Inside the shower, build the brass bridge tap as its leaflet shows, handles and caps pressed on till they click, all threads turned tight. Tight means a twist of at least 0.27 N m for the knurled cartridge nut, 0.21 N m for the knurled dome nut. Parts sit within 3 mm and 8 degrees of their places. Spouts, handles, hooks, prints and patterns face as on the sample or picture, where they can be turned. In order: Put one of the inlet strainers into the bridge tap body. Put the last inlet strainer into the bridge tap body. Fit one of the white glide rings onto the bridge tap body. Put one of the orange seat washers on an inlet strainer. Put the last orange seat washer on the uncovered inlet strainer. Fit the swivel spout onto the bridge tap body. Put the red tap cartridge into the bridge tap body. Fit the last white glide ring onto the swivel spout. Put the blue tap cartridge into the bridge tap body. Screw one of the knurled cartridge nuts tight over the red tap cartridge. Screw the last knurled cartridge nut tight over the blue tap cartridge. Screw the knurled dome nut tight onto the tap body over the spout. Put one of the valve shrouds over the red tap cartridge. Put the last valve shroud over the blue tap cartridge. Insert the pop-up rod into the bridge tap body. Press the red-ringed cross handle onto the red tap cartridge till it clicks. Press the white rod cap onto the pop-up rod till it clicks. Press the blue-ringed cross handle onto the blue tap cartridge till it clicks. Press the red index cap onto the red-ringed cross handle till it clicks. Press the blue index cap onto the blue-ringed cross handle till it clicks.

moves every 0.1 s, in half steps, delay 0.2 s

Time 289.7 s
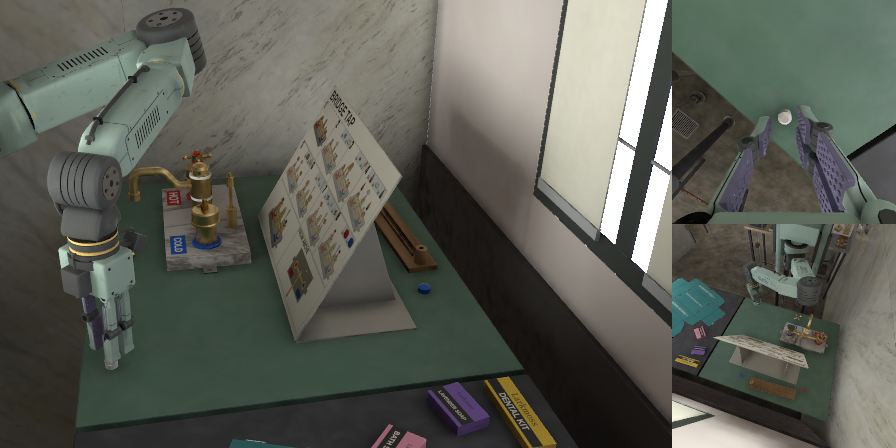C527 R424661476500600501586501449029e436580563

R502510500
R502522500
R500528500e506506496
R500528500
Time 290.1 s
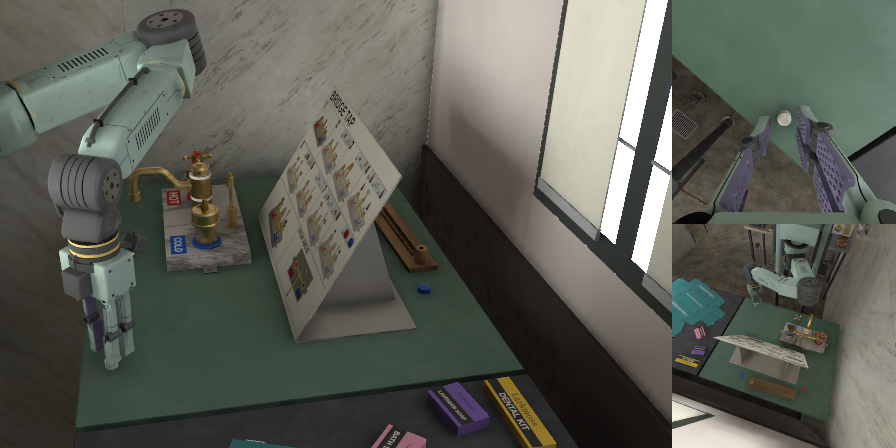C527 R425662476500600500586500449029e436580563

R500516500
hold
hold
R500500500500498500478
